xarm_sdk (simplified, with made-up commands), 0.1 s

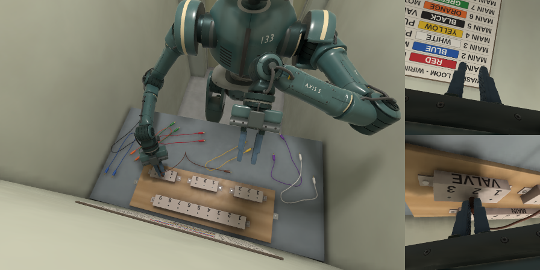R 515 -269 57, 51 30 -81, -50 87 0, 7. L 507 59 452, 83 0 -56, 0 100 1, 22. Base. Camera 676 19 906, -41 -16 -90, -24 97 -6
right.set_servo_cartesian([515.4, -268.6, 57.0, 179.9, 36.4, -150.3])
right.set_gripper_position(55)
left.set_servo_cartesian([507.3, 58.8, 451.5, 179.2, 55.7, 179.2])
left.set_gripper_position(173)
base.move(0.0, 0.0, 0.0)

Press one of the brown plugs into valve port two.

right.set_servo_cartesian([509.9, -268.3, 31.4, 178.8, 32.9, -150.9])
right.set_gripper_position(4)
left.set_servo_cartesian([510.6, 57.6, 450.3, 179.0, 55.5, 179.1])
